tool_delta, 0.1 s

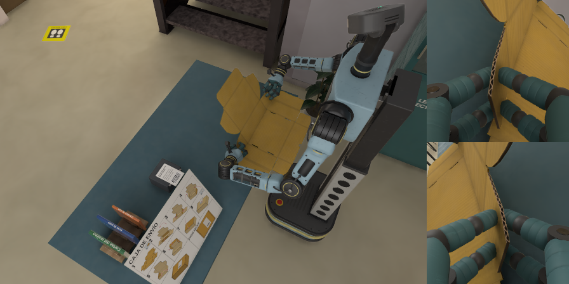R 259 1291 1127, -48 46 -75, -60 45 66, 0, tips 19 -6 128, 19 7 128, -19 6 128, -19 -8 129. L 86 1290 795, 35 46 82, 89 -45 -12, 0, tips 19 6 128, 19 -7 129, -19 -5 129, -19 8 129. Base. Camera 2121, -3 84 54, 100 4 0

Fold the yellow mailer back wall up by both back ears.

R496494500505506476500t500511494i500478486m500477485r500525484 L497505501494506524500t500488494i500524485m500523485r500475484
